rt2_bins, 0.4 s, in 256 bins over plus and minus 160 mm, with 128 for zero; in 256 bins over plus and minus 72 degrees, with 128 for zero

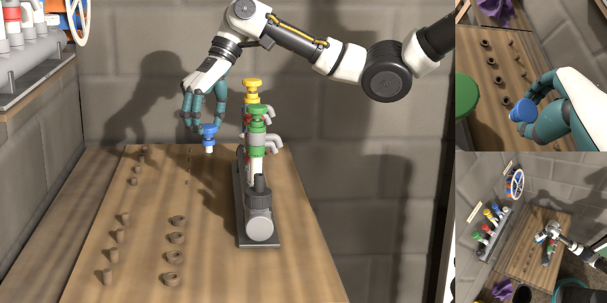R 571 -368 213, -1 -1 -100, 76 65 -1, 35, tips 15 21 124, 23 71 125, 6 70 125, -10 43 56, -22 42 51. Base. Camera 562 765 552, -3 -94 -33, -100 3 0

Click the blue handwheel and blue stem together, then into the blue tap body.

0 110 63 157 128 128 131 204 128 128 128 128 128 128 128 128 128 128 128 128 128 128 128 128 128 128
